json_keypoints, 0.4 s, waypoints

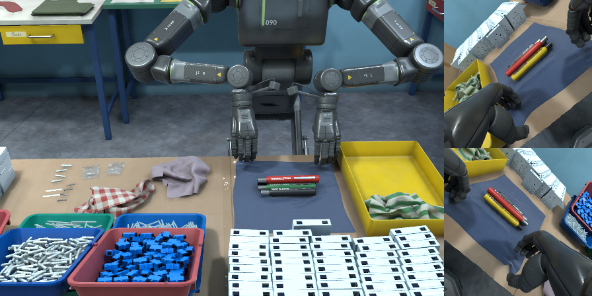R 378 -130 48, -14 -1 -99, 98 10 -14, 45, tips 15 17 124, 21 77 126, 4 77 125, -12 77 121, -27 79 110. L 379 80 33, -13 1 -99, -99 11 13, 45, tips 15 -16 124, 21 -77 125, 4 -77 125, -12 -77 122, -28 -79 110. Base. Camera 1562 -225 808, -85 1 -53, 2 100 -1
{"right": {"points": [394.4, -128.0, 166.9, 345.5, -133.1, 52.7, 409.6, -126.4, 43.5], "thumb": [15.1, 16.6, 124.2], "index": [21.3, 76.7, 125.7], "middle": [3.6, 76.8, 125.4], "ring": [-12.5, 77.3, 121.5], "little": [-27.4, 79.2, 109.5]}, "left": {"points": [395.1, 78.9, 151.8, 347.2, 83.9, 37.1, 411.6, 77.0, 28.5], "thumb": [14.7, -16.4, 124.3], "index": [20.8, -77.0, 125.4], "middle": [4.1, -76.5, 125.1], "ring": [-12.4, -77.5, 121.7], "little": [-27.7, -79.4, 109.5]}, "base": [0.0, 0.0, 0.000]}

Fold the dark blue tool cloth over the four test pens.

{"right": {"points": [392.8, -127.1, 144.5, 344.1, -132.1, 30.2, 408.2, -125.5, 21.1], "thumb": [15.3, 16.8, 124.2], "index": [21.3, 77.2, 125.6], "ring": [-12.5, 77.0, 121.5], "little": [-27.4, 79.4, 109.5]}, "left": {"points": [394.8, 79.1, 143.4, 346.3, 84.1, 28.9, 410.9, 77.2, 20.0], "thumb": [14.9, -16.8, 124.6], "index": [20.7, -76.8, 125.3], "middle": [4.1, -76.4, 125.1], "ring": [-12.3, -77.5, 121.7], "little": [-27.3, -79.2, 109.2]}}
